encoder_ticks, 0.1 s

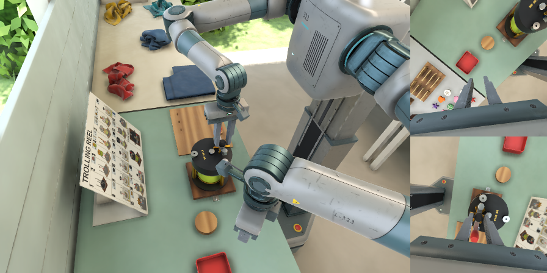R joints 81 3 -94 113 -100 90 17, 414 101 217, 0 0 -100, 100 6 0, 31. L joints 109 76 -117 124 89 -81 8, 453 431 265, 0 0 -100, -63 -77 0, 31. Torso joints 862. Base. Camera 626 639 874, -18 -65 -74, -97 23 3
2974,2081,982,3329,913,3068,2236,31,3290,2915,719,3461,3060,1129,2135,31,862,0,0,2048

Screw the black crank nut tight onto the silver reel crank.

2997,2081,961,3331,926,3041,1814,31,3290,2915,720,3461,3060,1129,2135,31,862,0,0,2048
